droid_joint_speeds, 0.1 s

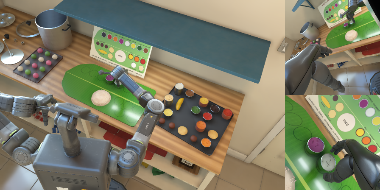R joints 91 19 -77 72 51 -71 51, 681 -68 49, 1 0 -100, 100 6 1, 66, tips 15 6 125, 23 87 125, 7 87 126, -10 40 66, -21 39 59. L joints 153 49 -65 136 126 -107 94, 225 159 324, 0 0 -100, -100 0 0, 96, tips 15 12 123, 21 -106 124, 4 -106 125, -13 -107 122, -28 -104 102. Torso joints 184. Base. Camera -357 -304 1307, 60 5 -80, 11 -99 3

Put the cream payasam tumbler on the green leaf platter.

[0.12, 0.43, 0.16, 0.41, 0.22, -0.18, -0.22, 0.31, 0.000, 0.000, 0.000, 0.000, 0.000, 0.000, 0.000, 0.000, 0.000, 0.000, 0.000, 0.000, 0.000, 0.000, 0.000, 0.00, -0.01, 0.00, -0.01, 0.00, 0.00, 0.00, 0.00, 0.000, 0.000, 0.000, 0.000, 0.000, 0.000, 0.000, 0.000, 0.000, 0.000, 0.000, 0.000, 0.000, 0.000, 0.000, -0.001, 0.000, 0.000, 0.00]
